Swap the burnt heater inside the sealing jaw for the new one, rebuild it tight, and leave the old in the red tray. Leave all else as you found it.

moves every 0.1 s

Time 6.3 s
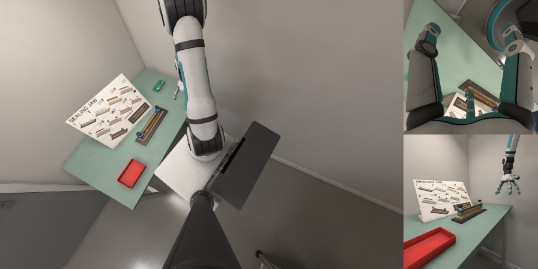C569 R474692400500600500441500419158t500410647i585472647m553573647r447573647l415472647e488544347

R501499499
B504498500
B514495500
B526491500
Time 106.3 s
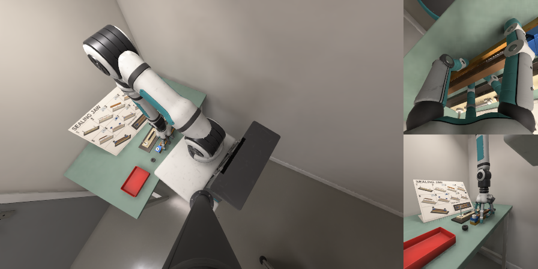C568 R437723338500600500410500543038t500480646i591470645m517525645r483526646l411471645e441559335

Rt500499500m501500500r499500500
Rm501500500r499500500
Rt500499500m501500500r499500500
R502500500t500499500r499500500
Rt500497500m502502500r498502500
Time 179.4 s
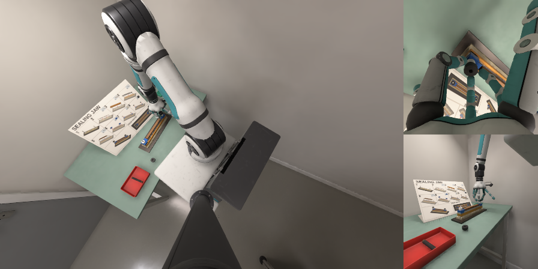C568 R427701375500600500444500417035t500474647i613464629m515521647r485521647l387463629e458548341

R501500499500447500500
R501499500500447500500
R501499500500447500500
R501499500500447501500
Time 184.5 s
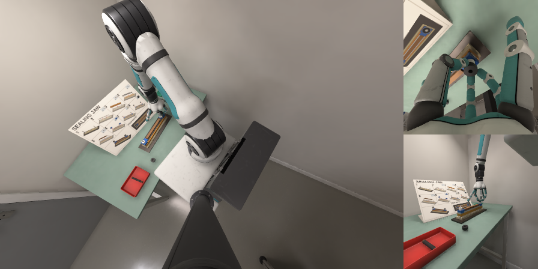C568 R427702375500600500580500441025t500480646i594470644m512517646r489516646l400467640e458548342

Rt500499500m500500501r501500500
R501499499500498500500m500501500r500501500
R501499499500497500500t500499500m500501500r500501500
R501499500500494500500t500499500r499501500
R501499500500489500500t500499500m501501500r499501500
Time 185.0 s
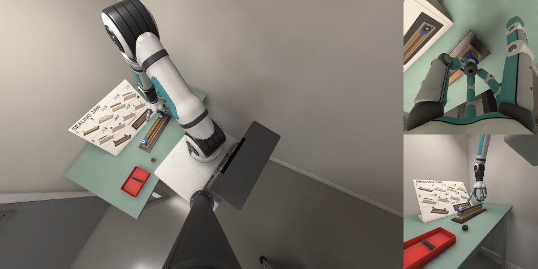C568 R427702375500600500583500445028t500478646i594470644m513518646r488517646l400467640e458548342

R501499500500476500500t500497500m502502500r498502500
R501499500500460500500
R501499500500450501500i508497495r498502500l495498496
R501499499500447501500t500499500i513495491m501501500r498502500l493498495
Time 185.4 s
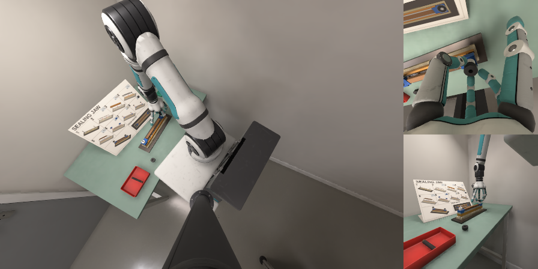C568 R427702375500600500600500494033t500475646i595469643m515520646r486519646l400467640e458548342

R501499499500447500500t500499500i513496490l490497492
R501499500500447500500i510497492m500501500
R501500500500447500500i507498494l494498495
R501500500500447500500i506498495l496499496
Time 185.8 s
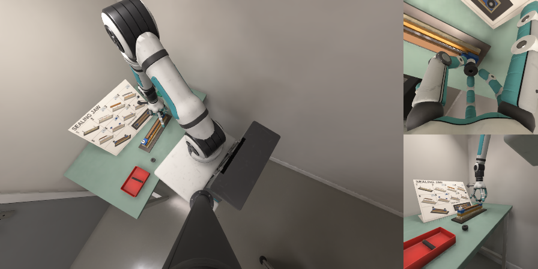C568 R427702375500600500575500566035t500474646i609465633m515521646r485521646l390464632e458548342

R501499500500447500500
R501499500500447500500i502499498l497499497
R501499500500447500500l498499498
R501499500500447500500
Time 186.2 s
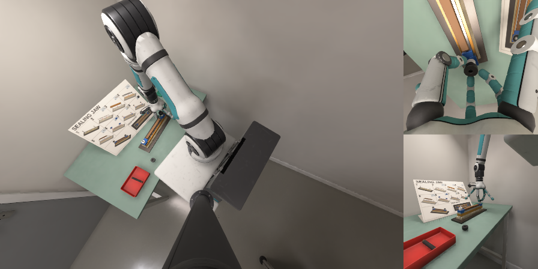C568 R427702375500600500507500600036t500474646i612464630m515521646r485521646l390464632e458548341

R501499500500447500500i501500499l497499497
R501499500500447500500
R501499500500447500500
R501499500500447500500i502499498l497499497
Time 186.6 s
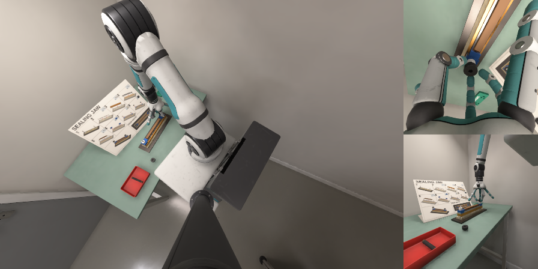C568 R427702375500600500434500575036t500474646i611464631m515521646r485521646l389464631e458548341

R501500500500447500500
R501500500500447500500
R501499500500447500500i501500499
R501499499500447500500
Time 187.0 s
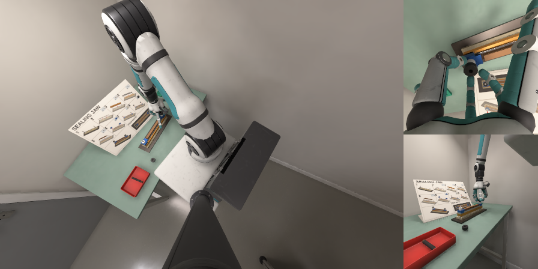C568 R427702375500600500400500507036t500474646i613463629m515521646r485521646l389464631e458548342

R501499499500447500500
R501499500500447500500
R501499500500448500500i502499498
R501499500500448500500
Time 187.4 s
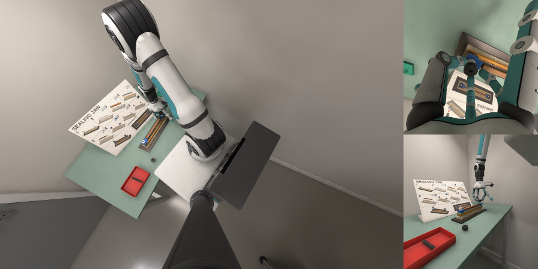C568 R427702375500600500424500435036t500474646i611464631m515521646r485521646l389464631e458548342

R501499500500447500500
R501499500500447500500i500500499
R502500499500447500500
R502500499500447500500
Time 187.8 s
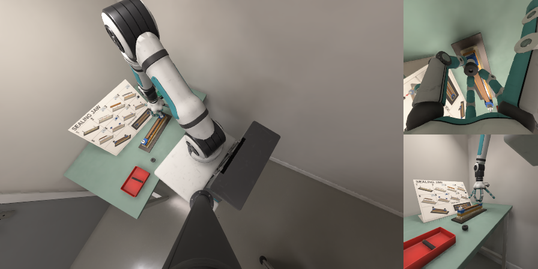C568 R427702375500600500492500400036t500474646i612464630m515521646r485521646l389464630e458548342

R501499500500447500500
R501499500500453500500i500500501
R501499500500473500500
Ri500500501
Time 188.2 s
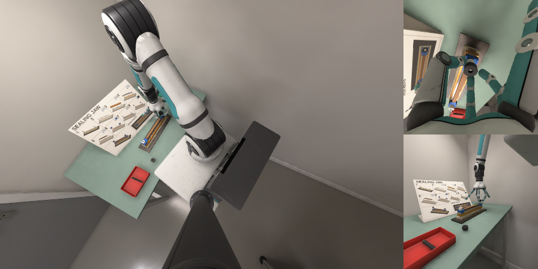C568 R427702375501600500552500414036t500474646i613463629m515521646r485521646l389464630e458548342

hold
R501499500500500501500
Ri501500499
hold
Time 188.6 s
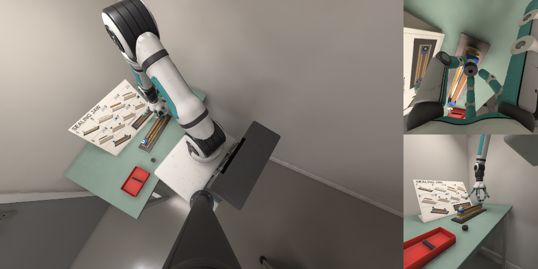C568 R427702375500600500553500415036t500474646i612464630m515521646r485521646l389464630e458548342

Rt500502500m499498500r501499500l499500499
R501499499500501500500t500504500m498496500r503497500
Rt500504500
R501500500500502500500t500504500m497496500r502497500
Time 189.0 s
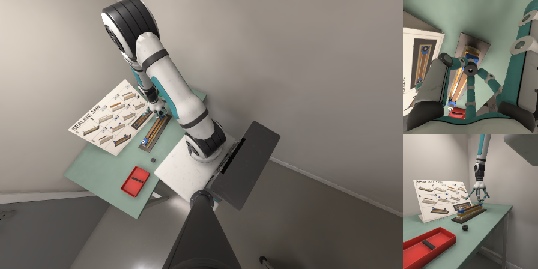C568 R427702375500600500552500414029t500478646i611464631m513518646r487518646l390464632e458548342

R501500500500505500500t500501500m499500500r500499500
R501499500500510500500t500503499i500500499m498498499r501498499l499500499
R501499500500518500500t500506496i498501502m497496497r503495497l501500501
R501499500500533500500t500509495i495502505m496494496r504493496l505501504
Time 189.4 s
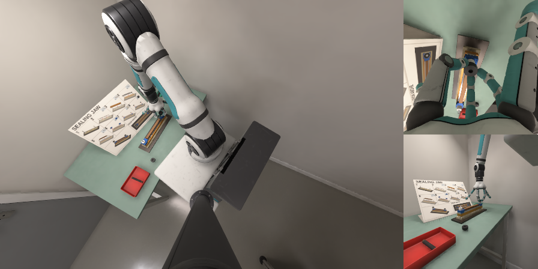C568 R427702375500600500532500405025t500480645i609465633m512516646r488517646l391465633e458548342

R501499500500547500500t500507496i494502505m495495496l506502505
R501499499500552500500t500507497i494502505m495495497r504494497l506502505
R501499499500553500500i495501504l506502504
R501499500500553500500i496501503
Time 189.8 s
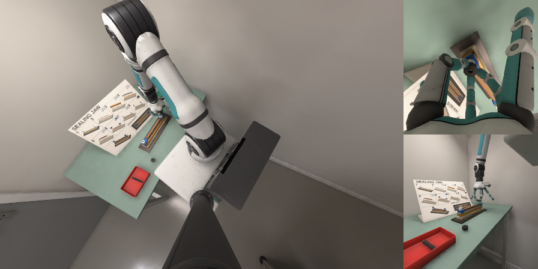C568 R427702375500600500458500409024t500480645i602467638m512516645r488517645l399467639e458548342

R501499500500553500500l503501502
R501499500500553500500l505502503
R501499500500553500500i499500501m494495497l506502504
R501499500500553500500
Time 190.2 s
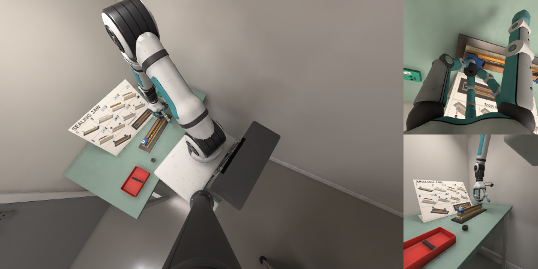C568 R427702375500600500406500465024t500480645i600467640m512516646r488517645l404469642e458548342

R501499499500553500500
R501499499500553500500
R501499500500553500500
R501499500500553500500
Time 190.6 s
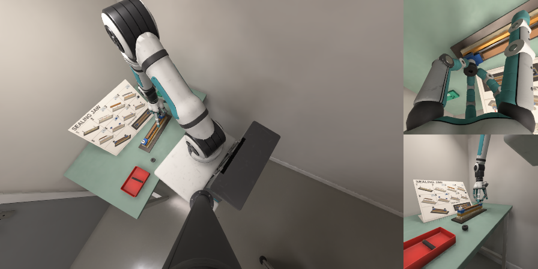C568 R427702375500600500409500541024t500480645i600467640m512516646r488517646l406469643e458548342

R501499500500553500500
R501499500500554500500
R501499500500554500500
R501499500500553500500
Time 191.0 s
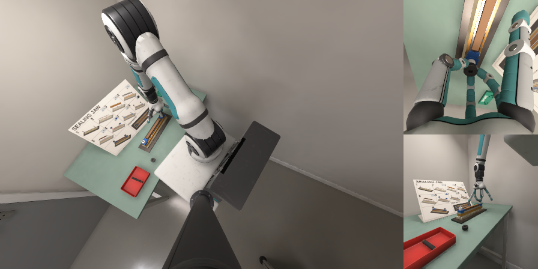C568 R427702375500600500465500594024t500480645i600467640m512516646r488517646l406469643e457548342

R501499500500553500500
R501499499500553500500
R501499499500553500500
R502499499500553500500
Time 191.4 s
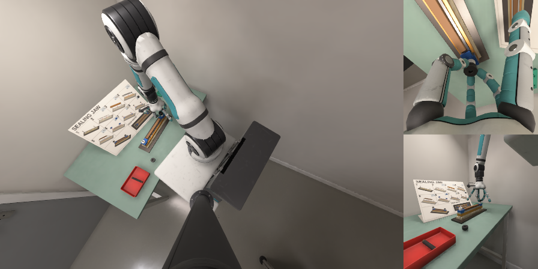C568 R427702375501600500541500591024t500480645i600467640m512516646r488517646l406469643e457548342

R502499500500553500500
R501499500500553500500
R501499499501553500500
R501499499501553500500
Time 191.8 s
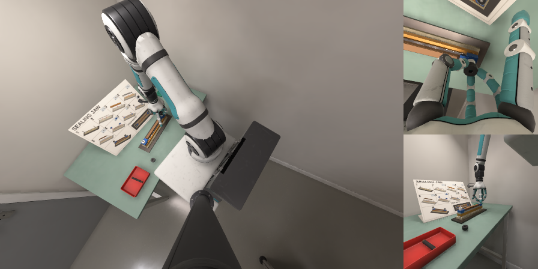C568 R427702375500600500593500536024t500480646i600467640m512516646r488517646l406469643e457548342

R501499499500553500500
R501499500500553501500i499500500m493496496r504495497
R501499500500553500500
R501499500500552500500i498501501
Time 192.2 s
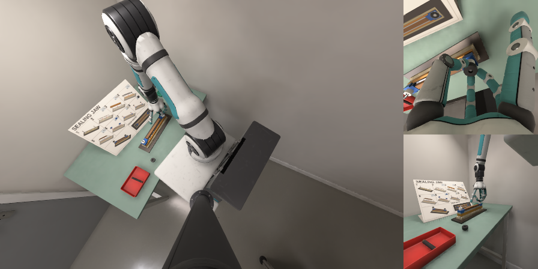C568 R427702375500600500592500460024t500480645i598468640m512516646r488517646l406469643e458548342

R501499499500535500500i496502503r505495497
R501499499500515500500i495502503
hold
Ri499500500
Rt500506497i499500500m494496497r504495497
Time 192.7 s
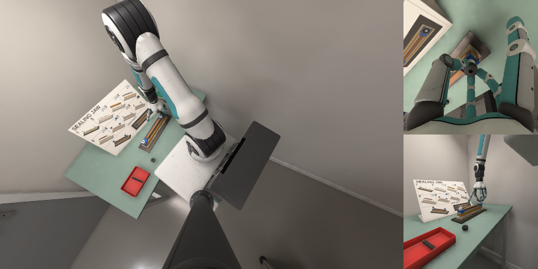C568 R427702375500600500580500440024t500480646i594469643m512516646r489517646l406469643e458548342

Rt500502499i501500500m498498499r502498499
R501499500500499500500t500499500m500501500r500501500
R501499500500498500500m500501500
R501499500500497500500t500499500m500501500r499501500
R501499500500493500500i499500500m500501500
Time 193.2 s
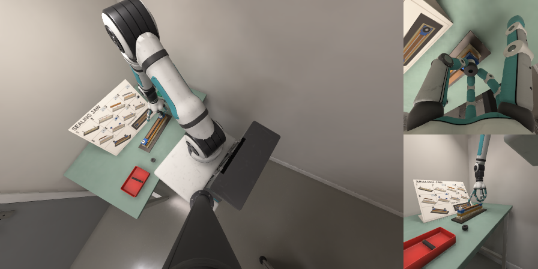C568 R427702375500600500582500442027t500479646i595469643m513517646r488518646l406469643e458548342

R501499500500486500500t500498500m501502500r499502500
R501499499500472501500
R501499499500457501500
R501499500500449500500t500498500i508497495m501502500r499501500l492498495
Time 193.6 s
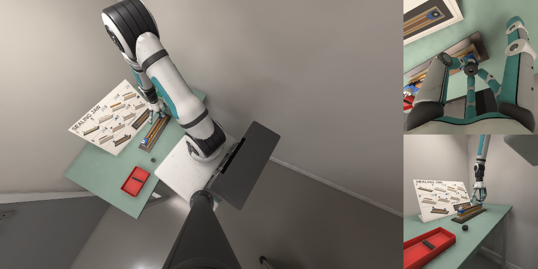C568 R427702375500600500598500479031t500477646i594470643m514519646r487520646l406469643e458548342

R501499500500447500500i513496492m501502500l490497493
R501499500500447500500t500498500i513496491r498501500l490497493
R501499500500448500500t500499501i510497492r499501501l491497493
R501499500500447500500t500499501i508498493l491497492
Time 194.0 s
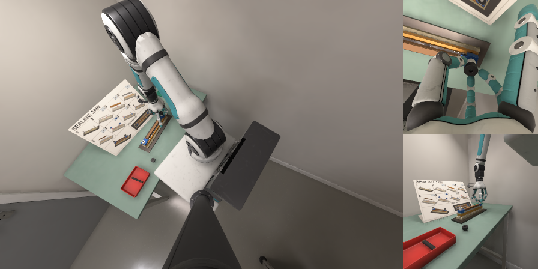C568 R427702375501600500585500553035t500475646i607465635m515520646r485521646l395466636e457548342

R501500500500447500500l492497493
R501500500500447501500i504499497m501500501
R501499500500447501500
R502499500500447500500i501499499
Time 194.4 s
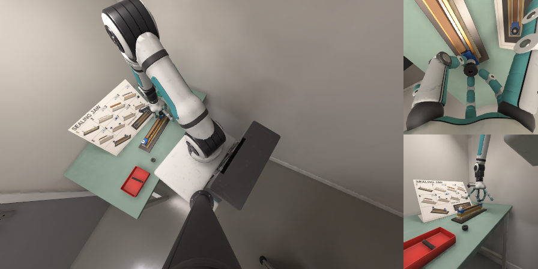C568 R427702375500600500522500598036t500474647i613464629m515521647r485521647l387463629e458548342

R501499500500447500500
R501499500500447500500
R501499500500447500500
R501499500500447500500
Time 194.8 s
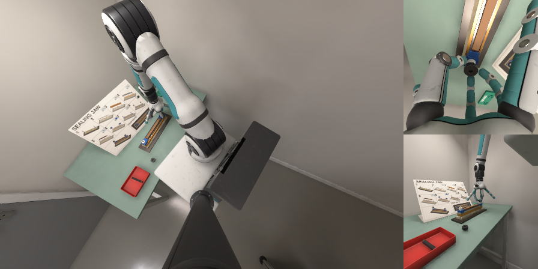C568 R427702375500600500447500585036t500474647i613463629m516521647r485521647l387463629e458548342

R501499500500447500500
R501499500500447500500
R501500499500448500500
R501500499500448500500
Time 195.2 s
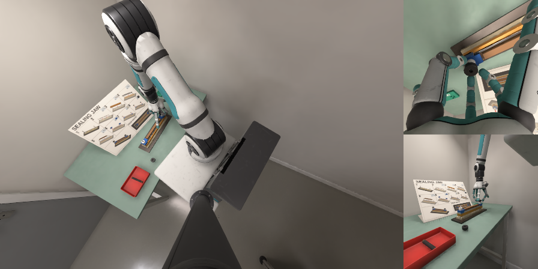C568 R427702375500600500403500523036t500474647i613463629m516521647r485521647l387463629e458548342

R501499500500447500500
R501499500500447500500
R501499500500447500500
R501499499500447500500
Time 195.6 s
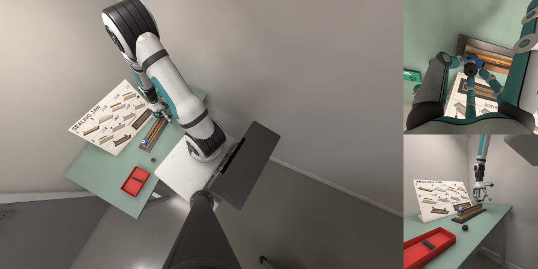C568 R427702375500600500415500448036t500474647i613463629m516521647r485521647l387463629e458548342

R501499500500447500500
R501499500500447500500
R501499500500447500500
R501499499500447500500
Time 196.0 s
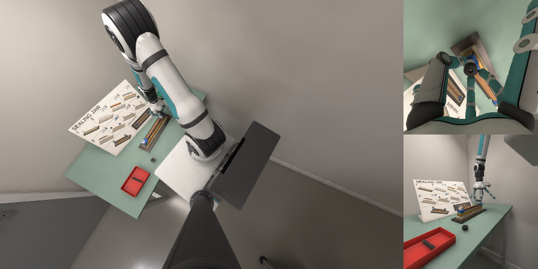C568 R427702375500600500477500403036t500474647i613463629m516521647r485521647l387463629e458548342

R501499499500447501500
R501500500500447501500
R501500500500457500500
R501499500500477500500
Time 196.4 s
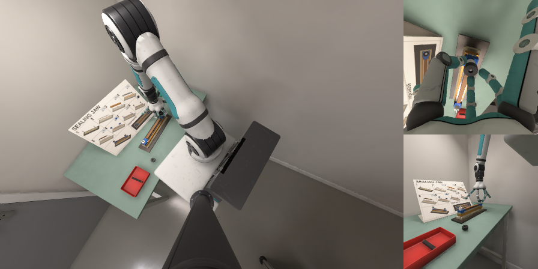C568 R427702375500600500547500412036t500474647i613463629m516521647r485521647l387463629e457548342

hold
hold
hold
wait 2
R501500501
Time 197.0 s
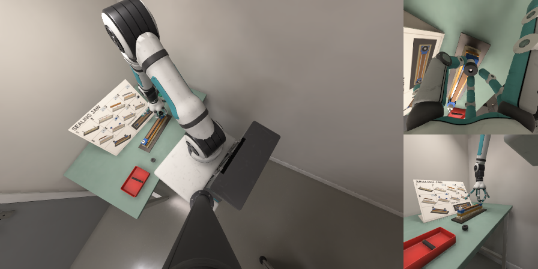C568 R427702375500600500552500415036t500474647i613463629m516521647r485521647l387463629e458548342

hold
hold
hold
Rt500504500m497497500r502497500
R501499499500501500500t500506500m496495500r503495500
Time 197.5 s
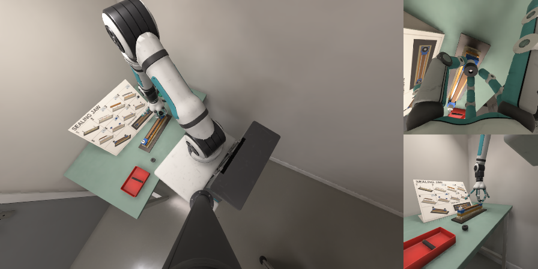C568 R427702375500600500552500415033t500476647i613463629m514520647r486520647l387463629e458548342

R501499499500502500500
R501499500500504500500t500506500m496495500r503495500
R501499500500508500500t500501499m499499499
R501499500500516500500t500512493i498501502m493490493r507491494l502501502
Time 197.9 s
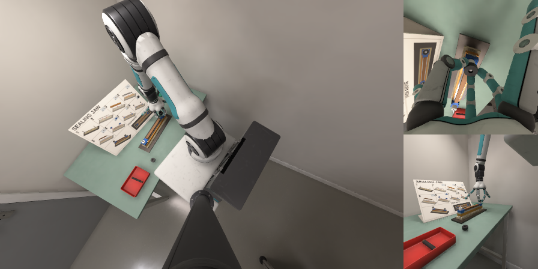C568 R427702375500600500544500410027t500479647i613463629m513517648r488517648l387463629e458548342

R501500500500530500500t500523485i495502504m486482486r512482487l506502505
R501500500500544500500t500531478i494502505m482476481r516476481
R501499500501551500500t500530479i494502505m483478482l506502505
R501498500501552500500i494502505r514476482l506502505
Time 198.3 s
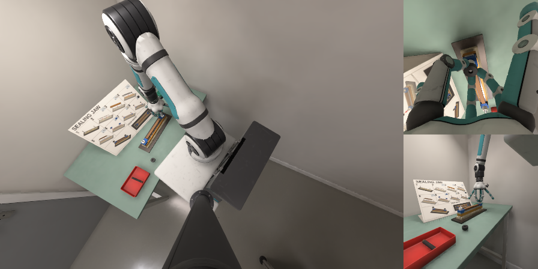C568 R427703375500600500481500402023t500481646i606465635m512515646r490517646l394465635e457548342

R501498500500552500500i494502505m483479483r513476482l506502505
R501498500500552500500i494502504l506502504
R501498500500552500500i494502504l506502504
R501498500500552500500i493502504r512475482l506502504
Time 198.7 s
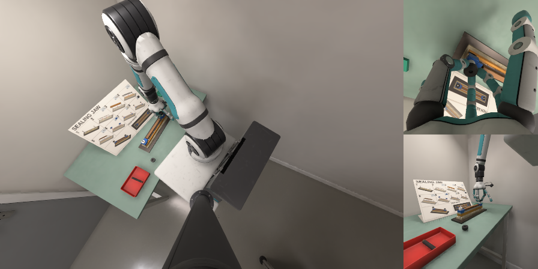C568 R427703375500600500418500442023t500481646i599468640m512515646r490517646l401468640e458548342

R501498500500552500500i493502504l507502504
R501498500500552500500i493502504l506502504
R501498501501552500500
R501498501501550500500i496502502l503501502
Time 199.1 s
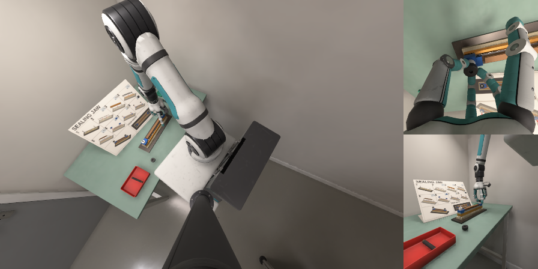C568 R427703375500600500401500515022t500481646i592470644m512515646r490517646l407470644e457548342

R501498500500544500500i497501501l501500500
R501498501500538500500
R501498501500534500500t500527482i498500501m483482485r510476484
R501498500500533501500t500522486m485485488r507479487l502501501
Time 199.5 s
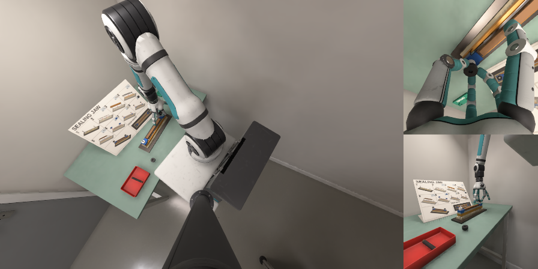C568 R427703375500600500424500565022t500481646i589471645m513514646r491517646l408470644e457548342

R501498500500533501500t500525484m484484487r508477486l503501501
R501498500500534500500t501524485r507477486
R501498500500534500500t501525484m483484487r508476485l502501501
R501498500500533500500t501528481m482482484r509474483
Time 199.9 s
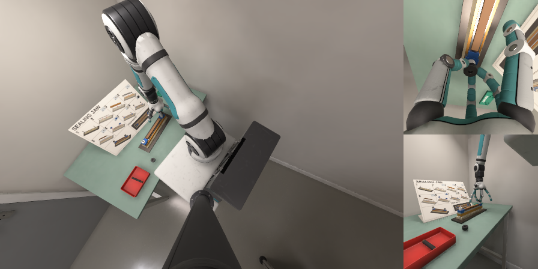C568 R427703375500600500463500593022t500481646i588471646m513514646r491517646l411471645e457548342

R501498500500533500500t501529480m481481484r510473482
R501498500500532500500t501529480r509473482
R502498500500525500500t501529480i501500500m481483484
R502498500500517500500
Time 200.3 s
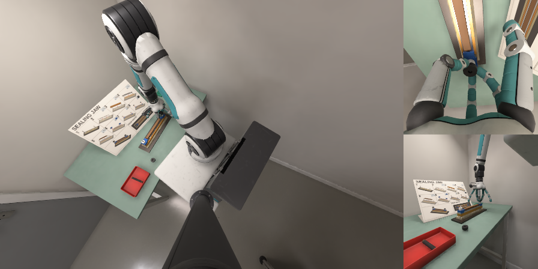C568 R427703375500600500502500600022t500481646i589471645m513512646r492518646l411471645e457549342

R502498500500513500500t501529480m480484484r507471481
R502498500500512500500
R502498500500512500500
R502498500500512500500t501529480i501500499m479485484r506470481
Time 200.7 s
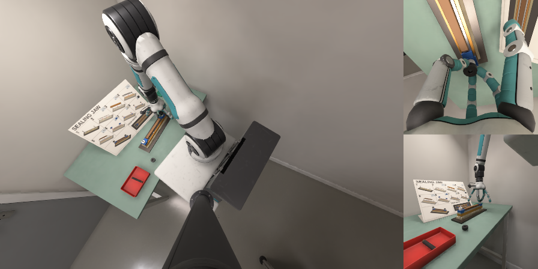C568 R427703375500600500519500598022t500481646i589471646m514512646r492518646l411471645e458549342

R501499500500500500500t501529480m478486485
Rt501529480i500500499
Rt502529480i499500500r505470481
Rt502529480m479486485r505469481
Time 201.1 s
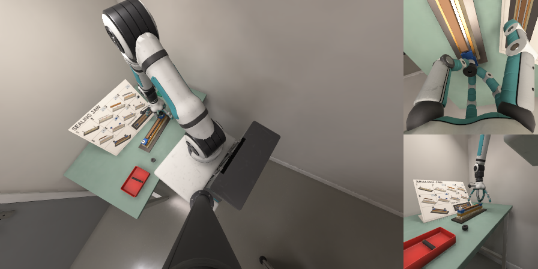C568 R427703375500600500516500599021t500481646i589471645m512512646r491517646l411471645e457549342

Rt502529480
Rt502528481m481486486r507471481
Rt501514492m491493494r505487493
Rt500499500m500499500r501500500
Rm500501500r499500500
